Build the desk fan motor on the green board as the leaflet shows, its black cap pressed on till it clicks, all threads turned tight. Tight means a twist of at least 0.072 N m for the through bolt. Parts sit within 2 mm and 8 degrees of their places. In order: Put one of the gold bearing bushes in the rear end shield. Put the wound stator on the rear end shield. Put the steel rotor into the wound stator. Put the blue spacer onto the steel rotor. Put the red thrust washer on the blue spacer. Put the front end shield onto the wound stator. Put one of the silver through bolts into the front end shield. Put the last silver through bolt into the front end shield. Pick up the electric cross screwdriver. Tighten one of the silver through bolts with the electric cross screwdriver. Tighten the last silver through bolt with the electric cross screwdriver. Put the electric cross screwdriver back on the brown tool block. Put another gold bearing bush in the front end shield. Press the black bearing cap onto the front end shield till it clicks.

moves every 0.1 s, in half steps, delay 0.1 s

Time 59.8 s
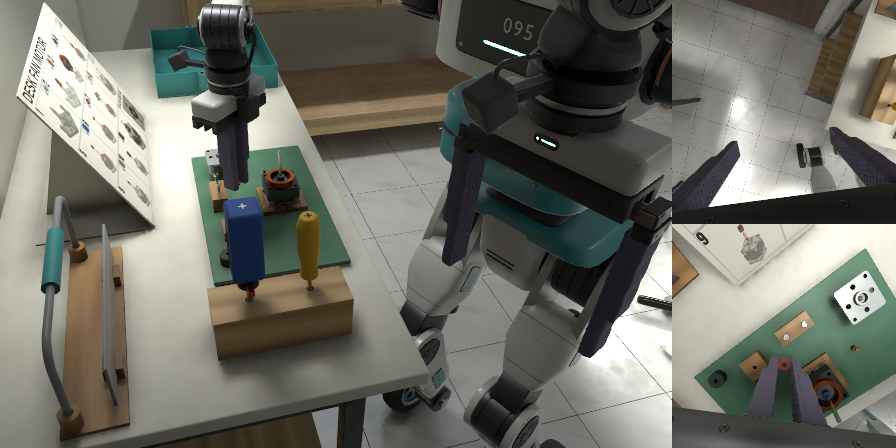C537 R467643462500600499545501589017e474563537 L544591339500600500435500576128e617536352

R547440527501444498500
R547446527501442498500
R545462526503444499500
R542480524503450499500
R531498519501462498500
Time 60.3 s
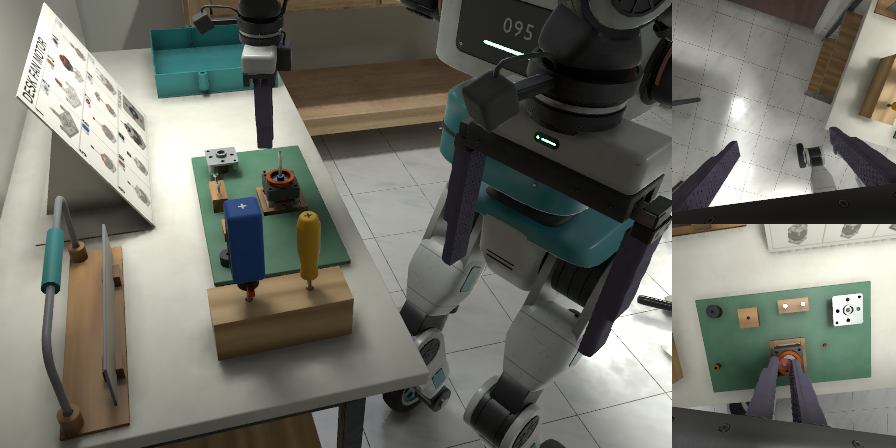C537 R479628470500600500493500600017e478562545 L544591339500600500435500576128e617536352

R521508512500476500500
R511508505500490500500
hold
hold
hold
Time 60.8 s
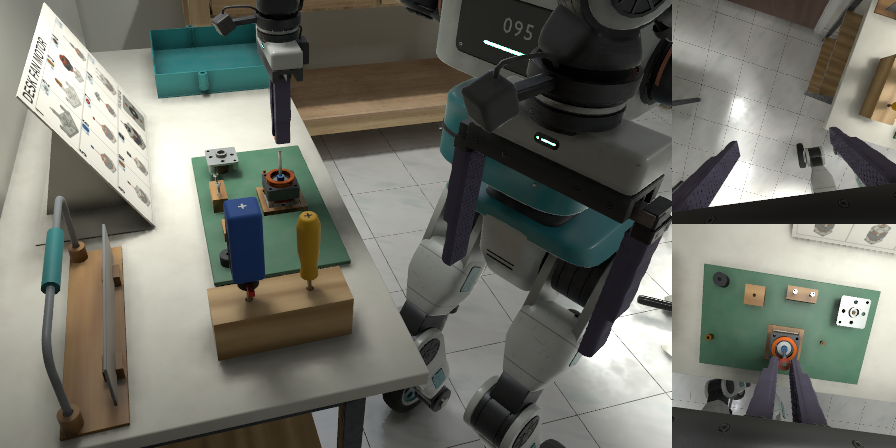C537 R484629473500600500473500596017e480563548 L544591339500600500435500576128e617536352

hold
R498510499
R498522499
R500528500e500500500
R499528502
R500528500
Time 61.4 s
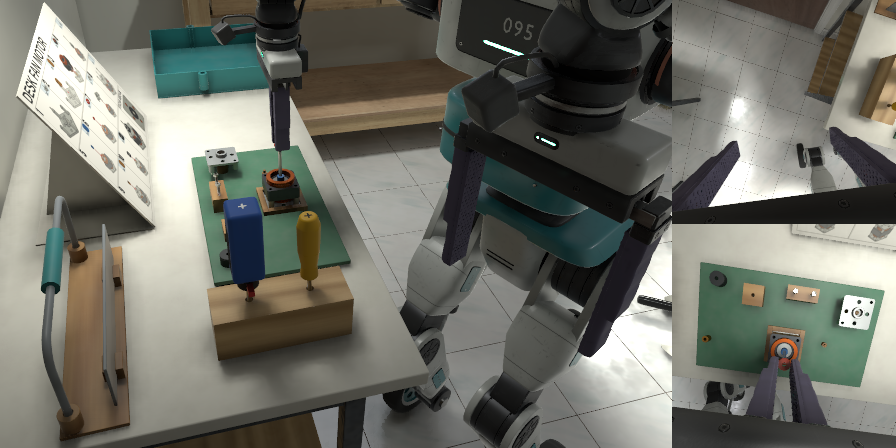C537 R484633473500600500474500596017e479564548 L544591339500600500435500576128e617536352

R500532500
R500542500
R500548500
R498540499
R500528500
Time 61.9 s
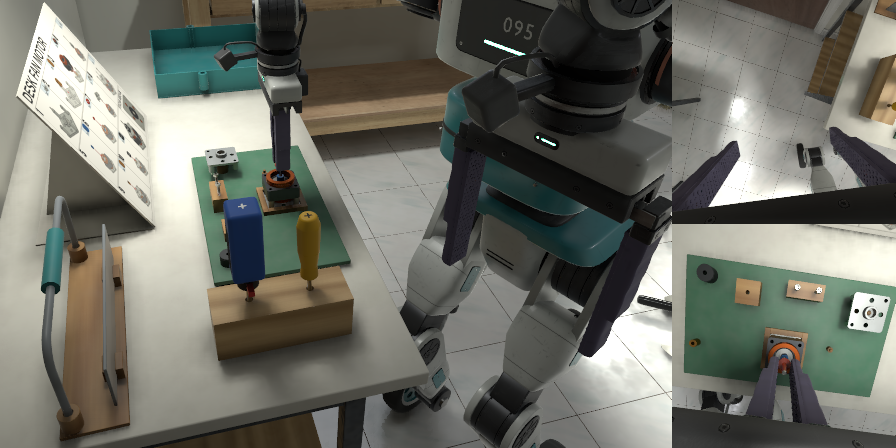C537 R484643473500600500474500596017e479567547 L544591339500600500435500576128e617536352

R500514500
R500504500
hold
hold
R500500500500498500540
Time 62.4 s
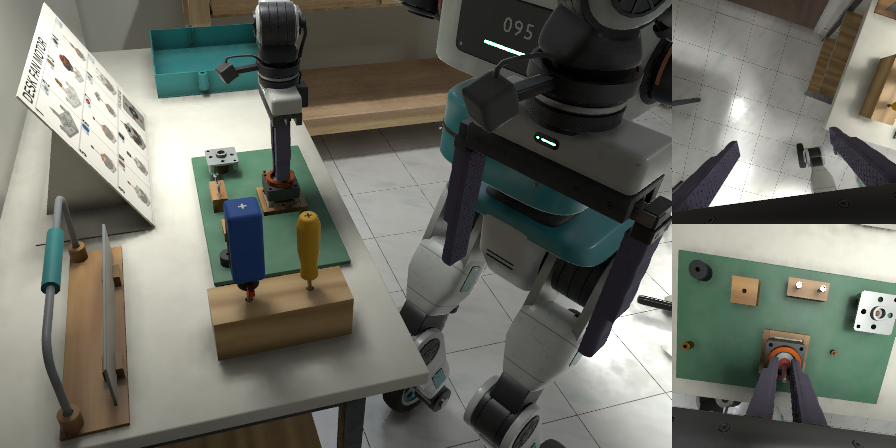C537 R484647473500600500474500596017e478568547 L544591339500600500435500576128e617536352

R500500500500498500540
R500500500500500500540
R500500500500502500540
R500500500500500500540
R500500500500500500525
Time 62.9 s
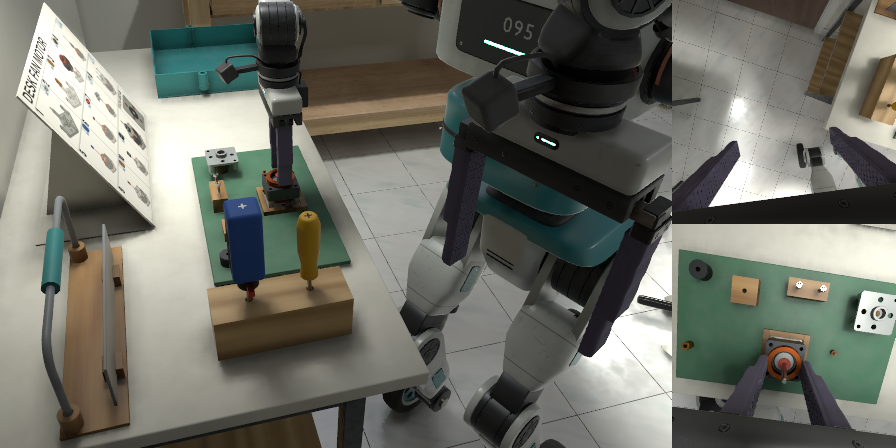C537 R484647473500600500473500596057e478568547 L544591339500600500435500576128e617536352

hold
hold
R499494502
R496486503
R487484509
R471490524
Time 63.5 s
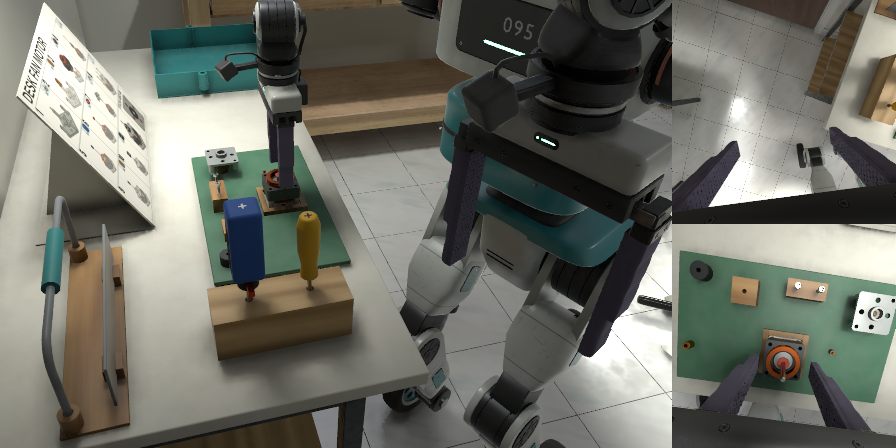C537 R484646473500600500473500596072e479568547 L544591339500600500435500576128e617536352

R453496538
R437500548
R427502556
R425504560
R431504556
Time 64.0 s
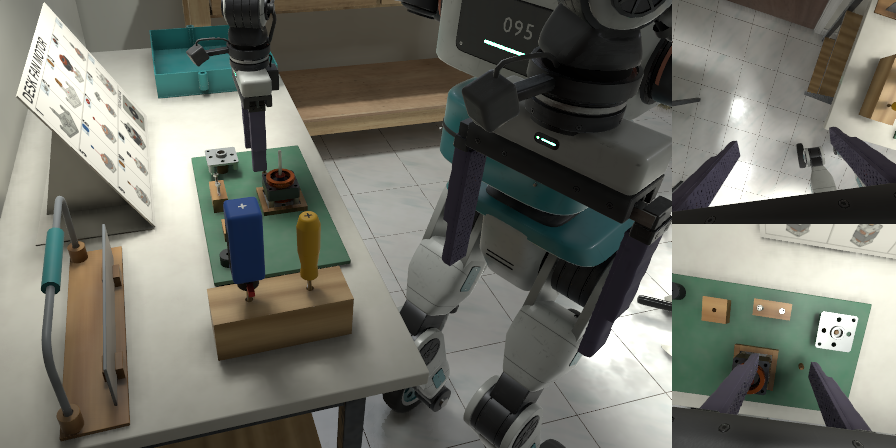C537 R470644484500600500473500596072e485571557 L544591339500600500435500576128e617536352

R438504550
R450502540
R466500526
R482500514
hold
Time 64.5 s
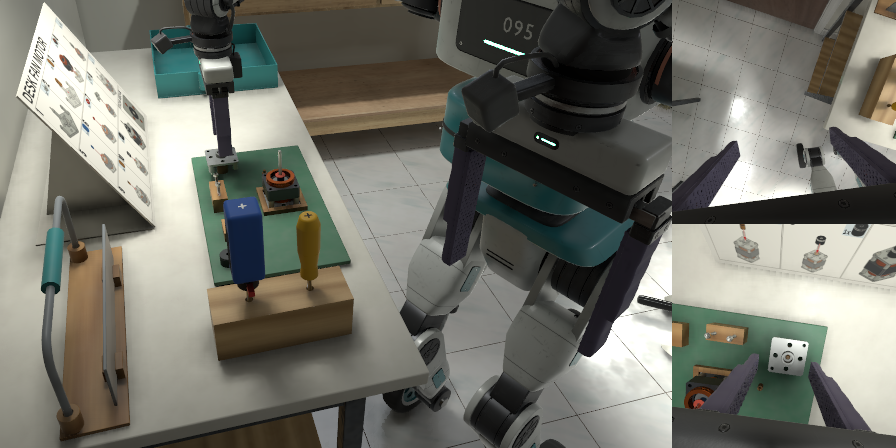C537 R454645496500600500473500596072e489574563 L544591339500600500435500576128e617536352

hold
hold
hold
hold
R498508499
R498518499
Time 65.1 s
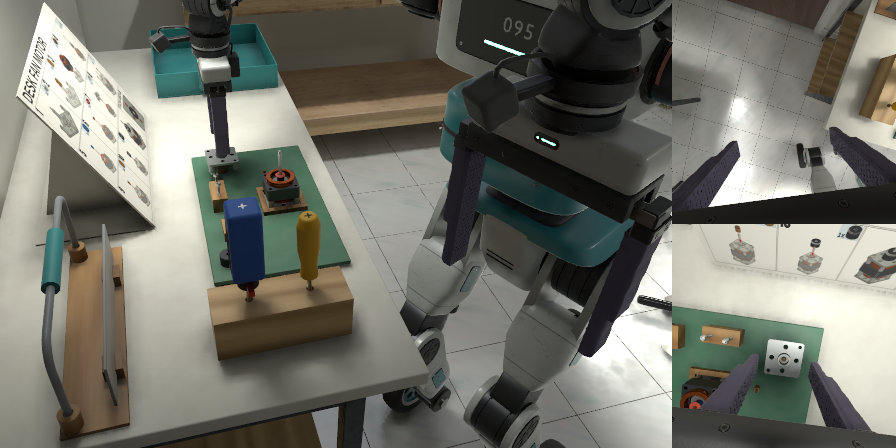C537 R454645497500600500473500596072e490574563 L544591339500600500435500576128e617536352

R500532500
R500540500
R500534500
R500524500
R500512500500500500500
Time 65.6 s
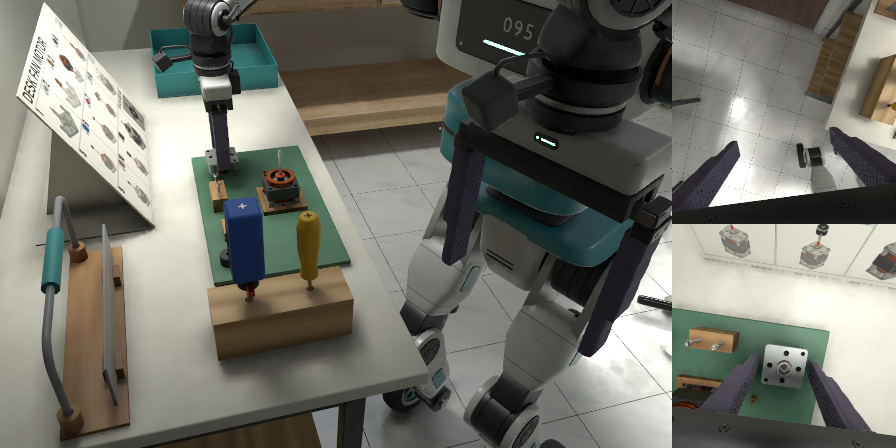C537 R454654497500600500473500596072e489574562 L544591339500600500435500576128e617536352

hold
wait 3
R500498500500500500479
hold
R500500500
hold
